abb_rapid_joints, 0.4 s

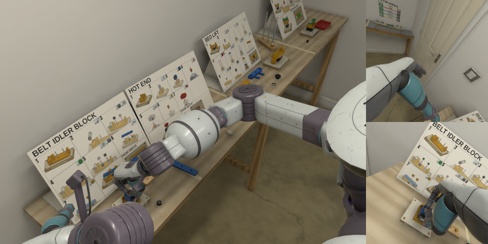R joints 99 34 -80 108 38 -87 82, 757 -35 65, -1 2 -100, 99 -17 -1, 0, tips 21 45 133, 28 71 136, 9 56 78. L joints 78 50 -11 129 41 -110 116, 697 343 424, 66 -44 -61, -42 -89 19, 119, tips 21 14 152, 30 -130 154, 6 -130 154. Torso joints 422. Base. Camera 294 543 1017, 31 -69 -65, -91 -41 0
T_ROB_R: MoveAbsJ [98.8,33.9,-80.0,107.6,38.3,-87.1,81.5], vmax, fine, tool0;
T_ROB_R: g_MoveTo 0.0;
T_ROB_R: Set_thumb [21.4,44.8,132.5];
T_ROB_R: Set_index [28.1,70.9,135.6];
T_ROB_R: Set_middle [8.8,56.0,78.2];
T_ROB_L: MoveAbsJ [77.5,50.3,-11.0,128.7,41.0,-110.3,116.1], vmax, fine, tool0;
T_ROB_L: g_MoveTo 119.0;
T_ROB_L: Set_thumb [21.4,13.5,151.9];
T_ROB_L: Set_index [29.9,-129.6,153.6];
T_ROB_L: Set_middle [5.8,-130.1,154.5];
Set_torso [422.3];
Set_base [0.0,0.0,0.0];

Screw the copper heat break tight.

T_ROB_R: MoveAbsJ [97.8,29.1,-78.7,105.1,36.0,-100.9,95.5], vmax, fine, tool0;
T_ROB_R: g_MoveTo 0.2;
T_ROB_R: Set_thumb [26.5,53.7,128.5];
T_ROB_R: Set_index [29.2,61.6,130.6];
T_ROB_R: Set_middle [8.8,55.6,78.9];
T_ROB_L: MoveAbsJ [77.5,50.3,-10.9,128.7,41.1,-110.3,116.1], vmax, fine, tool0;
Set_base [0.0,-0.2,0.0];
